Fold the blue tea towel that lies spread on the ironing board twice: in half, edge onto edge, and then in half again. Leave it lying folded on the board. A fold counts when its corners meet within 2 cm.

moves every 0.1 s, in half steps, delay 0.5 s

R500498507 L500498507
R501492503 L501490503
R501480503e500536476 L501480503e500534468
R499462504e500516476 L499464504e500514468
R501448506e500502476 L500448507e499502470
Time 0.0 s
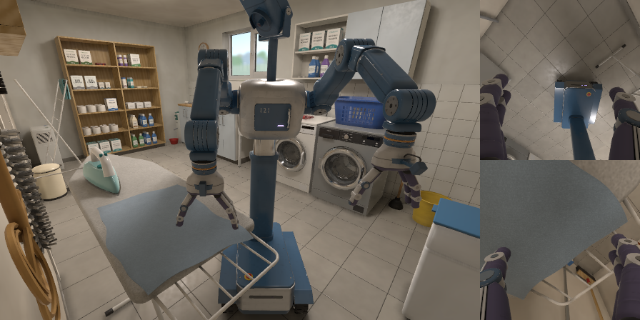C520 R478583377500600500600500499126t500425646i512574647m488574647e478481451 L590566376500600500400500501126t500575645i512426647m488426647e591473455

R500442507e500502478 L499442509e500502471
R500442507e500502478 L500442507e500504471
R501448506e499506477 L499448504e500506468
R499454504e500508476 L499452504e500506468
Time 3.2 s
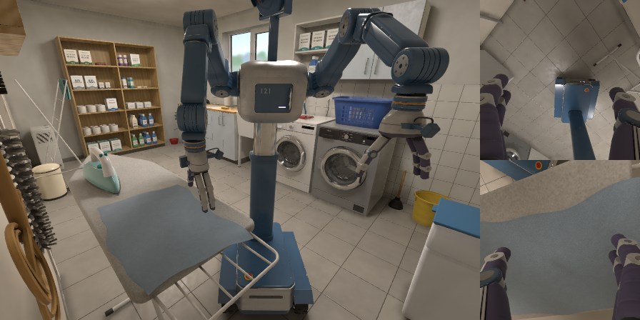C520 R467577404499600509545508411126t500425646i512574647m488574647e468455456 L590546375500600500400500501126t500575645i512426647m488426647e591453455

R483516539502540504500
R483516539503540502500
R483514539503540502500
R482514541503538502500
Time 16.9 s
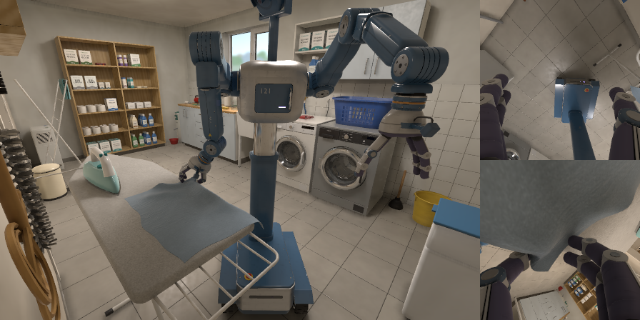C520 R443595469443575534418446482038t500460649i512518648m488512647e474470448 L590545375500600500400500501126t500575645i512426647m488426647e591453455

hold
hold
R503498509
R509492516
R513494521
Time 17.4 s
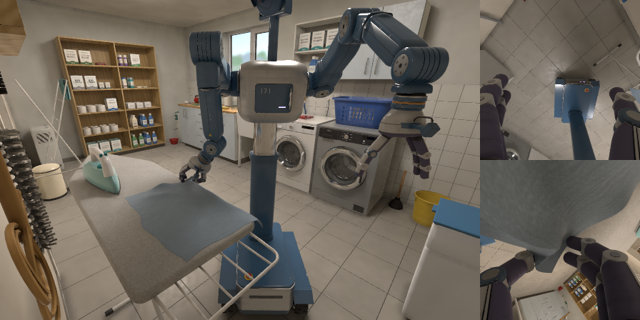C520 R443595469443575534418446482029t500468646i512516648m488512647e474470448 L590545375500600500400500501126t500575645i512426647m488426647e591453455

R513498521
R508502517
hold
hold
hold
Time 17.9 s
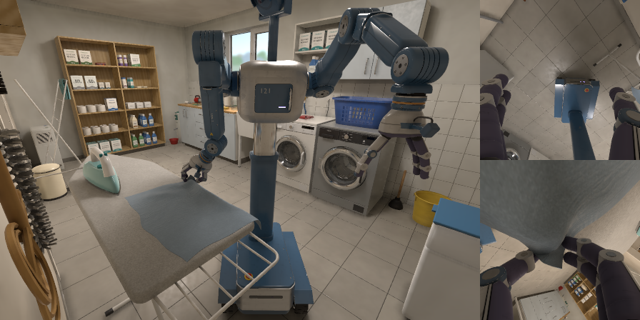C520 R445594470444575534417447482024t500469646i512507645m488512647e477469448 L590545375500600500400500501126t500575645i512426647m488426647e591453455

hold
hold
Rt500505500i500497500m500494499
Rt500513500i500499501m500493497
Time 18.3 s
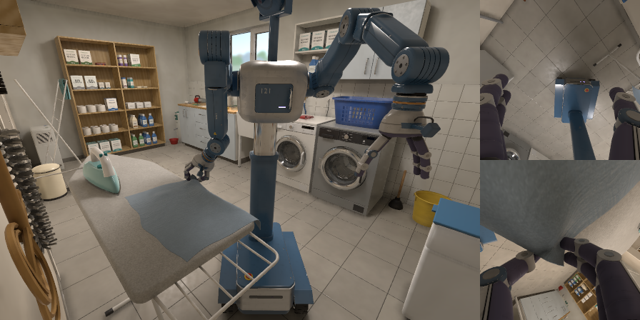C520 R446594472444575534417447482023t500469646i512507645m488512647e480469448 L590545375500600500400500501126t500575645i512426647m488426647e591453455

Rt500517498i500494498
Rt500517497i500492497
Rt500517496i500490496m500498500
Rt500516495i500488494
Rt500514496i500487494
R498502506i500486493
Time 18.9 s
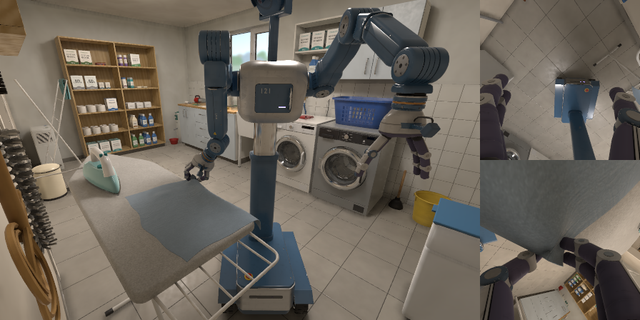C520 R446594472444575534417447482014t500476646i512507645m488507645e480469448 L590545375500600500400500501126t500575645i512426647m488426647e591453455

Ri500485492
hold
hold
hold
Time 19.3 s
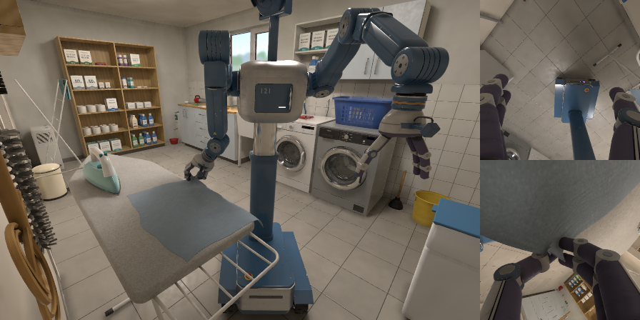C520 R446594472444575534417447482000t500493642i512506645m488505645e480469448 L590545375500600500400500501126t500575645i512426647m488426647e591453455

hold
hold
hold
hold
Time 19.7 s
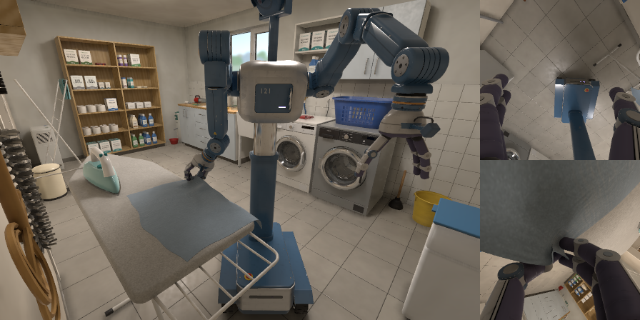C520 R446594472444575534417447482000t500494643i512506645m488505645e480469448 L590545375500600500400500501126t500575645i512426647m488426647e591453455

hold
R497482491503490492500
R498462474504482483500
R498456464506476477500i500491496
R496466463506474477500i500496498
R495472461506472477500i500497499
R495474461506474477500i500497499
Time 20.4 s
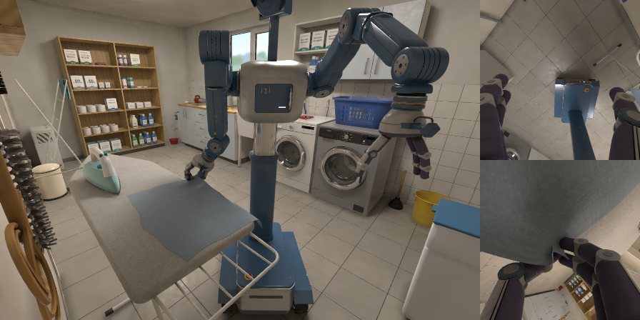C520 R446593471444576533417448479000t500494643i512506645m488505645e479468448 L590546375500600500400500501126t500575645i512426647m488426647e591453455

R495476458506474477500i500497499
R495482458503474478500
R494490455500472476500
R494494455499472477500
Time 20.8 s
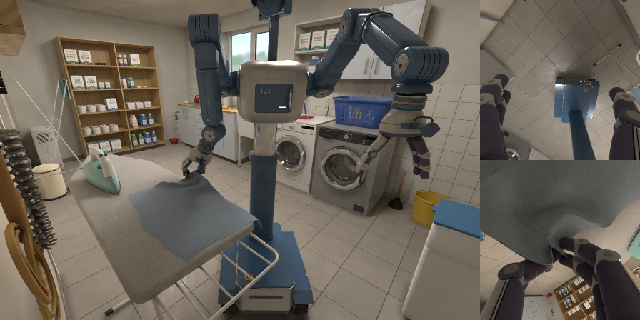C520 R447586462452584527415464463000t500495643i512507645m488505645e470456455 L590545375500600500400500501126t500575645i512426647m488426647e591453455

R494494452497472476500
R494494452497474476500
R495494451497474476500
R495496451496472478500
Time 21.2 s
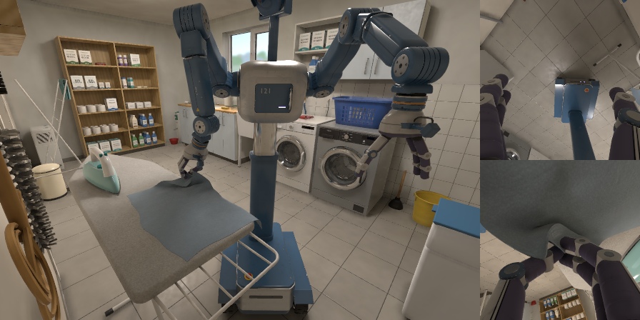C520 R447582452463590522418479446000t500496643i512508646m488505645e458450461 L590545375500600500400500501126t500575645i512426647m488426647e591453455

R496498446495472479500
R496498439495470479500
R496498432494470481500
R496500432492470483500
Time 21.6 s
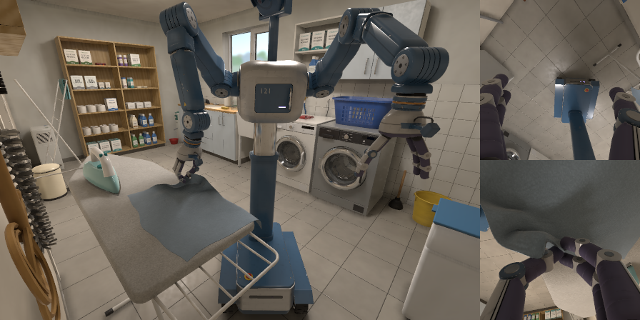C520 R447581440476596514428492431000t500496643i512508646m488505645e448450466 L590545375500600500400500501126t500575645i512426647m488426647e591453455

R498500431491468482500
R501500435492468483500
R512500447493466488500
R523502463497464493500
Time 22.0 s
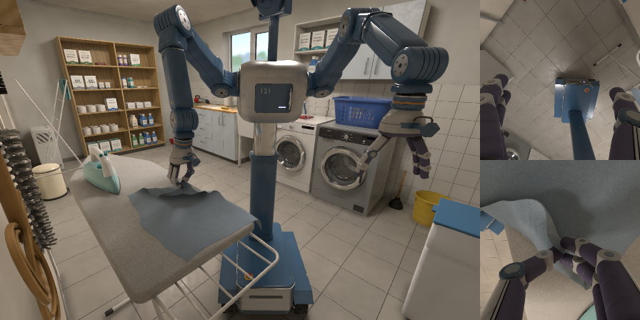C520 R447581426488599507443499418000t500496643i512509646m488505645e444452466 L590545375500600500400500501126t500575645i512426647m488426647e591453455

R534502472498464496500
R535502478498464499500
R533500479498464499500
R533502479500464500500
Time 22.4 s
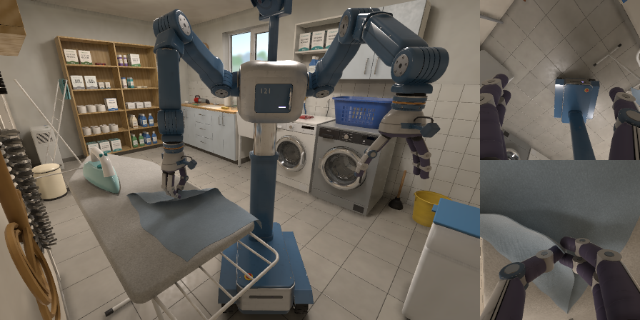C520 R448582411499600501462500407000t500496643i512509646m488505645e446456462 L590545375500600500400500501126t500575645i512426647m488426647e591453455

R533502479498462499500
R533504479498462499500
R535502480498464499500
R537502484498466499500
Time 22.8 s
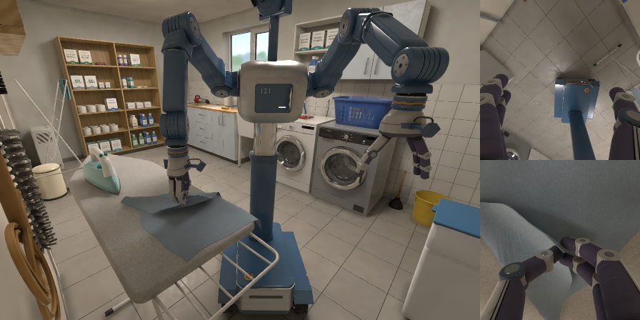C520 R456583405501600500488500401000t500496643i512509646m488505645e455457457 L590545375500600500400500501126t500575645i512426647m488426647e591453455

R542504492499464497500
R543504498499464497500
R544504499498462496500
R544504499498464496500
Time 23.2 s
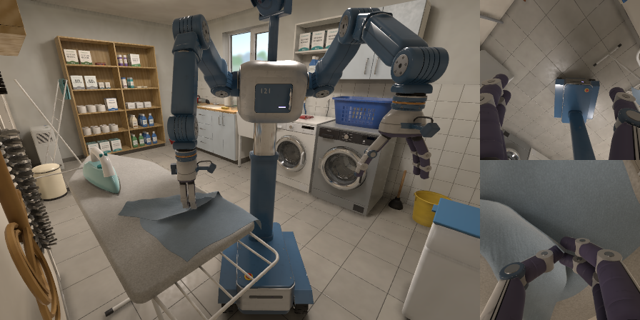C520 R463584399501600500514500401000t500496643i512509646m488505645e464459454 L590545375500600500400500501126t500575645i512426647m488426647e591453455

R544504499498464496500
R544504499499464494500
R544504499499464494500
R545504502498464496500
